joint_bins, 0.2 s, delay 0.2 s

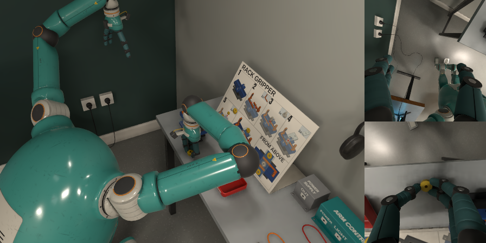R joints 133 67 -86 117 105 -84 8, 460 -120 22, -1 0 -100, 35 94 0, 14, tips 0 -17 145, 12 16 146, -12 13 146. L joints 170 87 -103 82 -63 115 -59, 491 360 270, 0 0 -100, 0 -100 0, 126, tips 0 75 145, 12 -74 147, -12 -74 147. Torso joints 269. Base. Camera -137 -699 946, 51 53 -68, 72 -69 0

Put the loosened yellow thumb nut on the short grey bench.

128 128 128 128 128 128 128 0 128 122 130 128 134 130 128 131 129 128 128 128 128 128 128 128 255 128 128 128 128 128 128 128 128 128 128 128 128 128
